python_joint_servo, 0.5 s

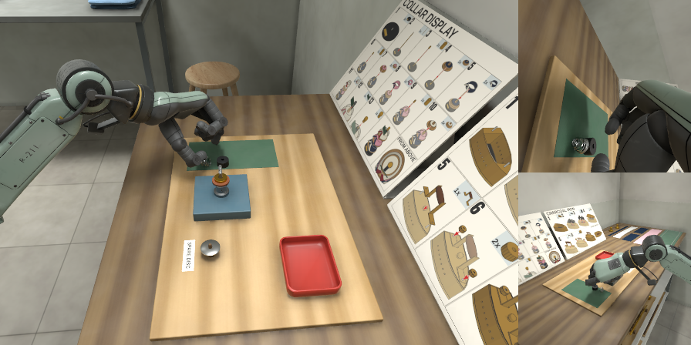R joints -22 30 92 -10 -66 -37, 778 229 47, 52 -35 -78, 67 73 13, 18, tips 22 29 129, 23 81 130, 8 52 89, -13 48 80. Torso joints 490. Camera 685 -341 480, 24 72 -65, 96 -30 3
arm.servo_j([-0.390, 0.528, 1.606, -0.180, -1.158, -0.641])
arm.gripper.move(0.018)
arm.move_thumb(0.022, 0.029, 0.129)
arm.move_index(0.023, 0.081, 0.130)
arm.move_middle(0.008, 0.052, 0.089)
arm.move_ring(-0.013, 0.048, 0.080)
torso.move(0.490)

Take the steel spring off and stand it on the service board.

arm.servo_j([-0.358, 0.477, 1.644, -0.015, -1.104, -1.009])
arm.gripper.move(0.014)
arm.move_thumb(0.022, 0.032, 0.129)
arm.move_index(0.023, 0.079, 0.130)
arm.move_middle(0.009, 0.052, 0.089)
